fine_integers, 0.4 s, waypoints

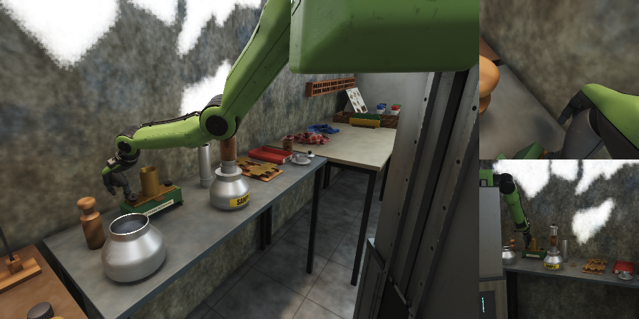R 623 -375 103, -3 -10 -99, 93 -36 0, 30, tips 15 17 125, 15 80 125, 6 44 74, -10 40 66. Base. Camera 170 320 480, 8 -94 -34, -100 -7 -2
62258,-37481,10289,25430,17354,-1249,2968,1510,1713,12466,1519,7999,12527,645,4363,7432,-978,4009,6613,0,0,0

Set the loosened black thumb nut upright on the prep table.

60676,-35958,10214,25542,17388,-1166,3373,1625,1334,12473,1521,7964,12505,569,4321,7418,-976,4009,6623,1,0,3
